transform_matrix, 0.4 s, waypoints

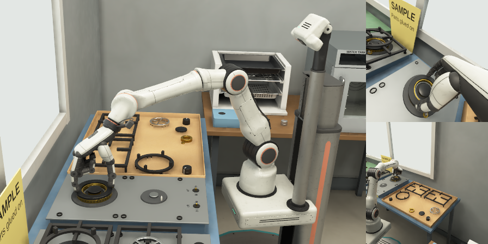R 733 241 895, -4 26 -97, 99 17 0, 63, tips 22 8 178, 21 122 179, 9 62 98, -14 57 85, -31 57 77. Base. Camera 693 1607 1676, -17 -91 -38, -98 17 3
matrix: -0.166 0.985 -0.045 0.733 0.952 0.172 0.255 0.241 0.259 0.000 -0.966 0.895; gripper: 0.063; thumb: 0.022 0.008 0.178; index: 0.021 0.122 0.179; middle: 0.009 0.062 0.098; ring: -0.014 0.057 0.085; little: -0.031 0.057 0.077
base: 0.000 0.000 0.000

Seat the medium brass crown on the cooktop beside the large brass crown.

matrix: -0.166 0.985 -0.046 0.733 0.952 0.172 0.255 0.241 0.259 -0.002 -0.966 0.894; gripper: 0.080; thumb: 0.021 -0.002 0.177; index: 0.021 0.136 0.177; middle: 0.009 0.062 0.106; ring: -0.014 0.057 0.092; little: -0.031 0.056 0.082
